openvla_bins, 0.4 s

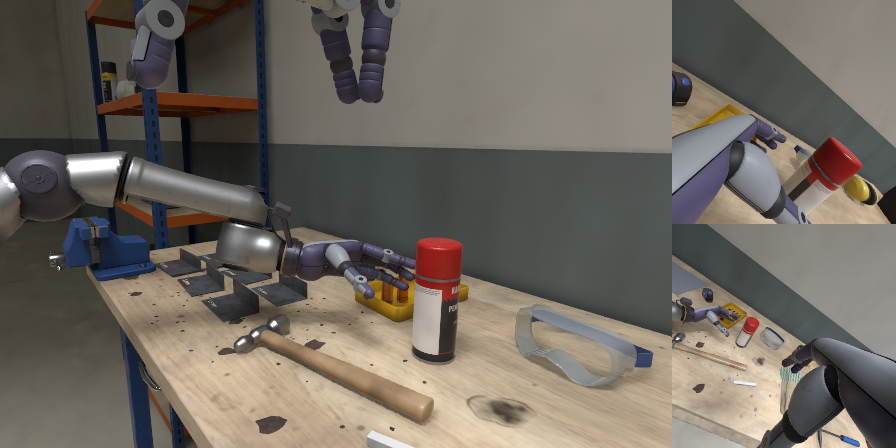R -38 -88 235, 0 98 21, 85 -11 52, 106, tips 16 -12 136, 28 115 137, 5 116 138, -11 31 88. L 84 89 650, 76 40 -52, -62 18 -77, 106, tips 17 12 136, 28 -115 137, 5 -116 138, -18 -116 134. Camera 1221, 1 -98 -20

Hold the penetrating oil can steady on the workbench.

128 128 128 128 128 128 255 128 128 128 128 128 128 128 128 128 128 128 128 132 132 127 117 127 118 255 128 128 128 128 128 128 128 128 128 128 128 128
